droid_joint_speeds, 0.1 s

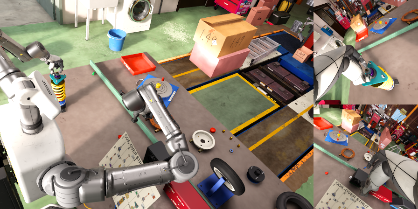R joints 87 44 -54 113 -115 97 -98, 538 -9 1276, 0 9 -100, 100 3 0, 30, tips 14 19 122, 16 82 123, 7 47 80, -11 43 71. L joints 46 127 -101 113 -4 1 114, 363 669 1112, 0 -1 -100, -96 -29 0, 15, tips 15 -28 134, 16 -73 135, 7 -47 80, -11 -44 71. Torso joints 872. Base. Camera -43 -613 2171, 54 49 -68, 79 -58 21

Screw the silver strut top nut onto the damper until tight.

[0.00, 0.00, 0.00, 0.01, 0.00, 0.00, 0.00, 0.71, 0.000, 0.000, 0.000, 0.000, 0.000, 0.000, 0.000, 0.000, 0.000, 0.000, 0.000, 0.000, -1.11, 0.06, 1.02, 0.52, 0.98, -1.10, 0.43, 0.85, 0.000, 0.000, 0.000, 0.000, 0.000, 0.000, 0.000, 0.000, 0.000, 0.000, 0.000, 0.000, 0.000, 0.000, 0.000, 0.00]
